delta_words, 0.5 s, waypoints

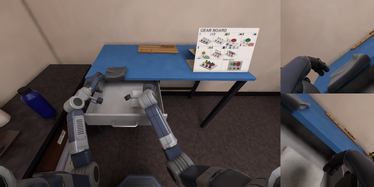R 46 515 484, 11 94 34, 5 -34 94, 50, tips 15 14 124, 23 79 126, 6 79 125, -10 40 66, -22 39 59. L -247 452 525, 13 70 70, -12 71 -69, 84, tips 15 3 125, 24 -96 125, 6 -96 125, -10 -41 65, -22 -39 59. Base. Head 0 46. Camera 1323, 0 72 70, 100 0 0

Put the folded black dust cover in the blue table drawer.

R left 82 up 59 away 20 tipaway 14 ccw 23 tipleft 7 open 1t500500500i500500500m500500500r500500500l500500500 L right 1 down 4 away 20 cw 2 open 1t500500500i500500500m500500500r500500500l500500499
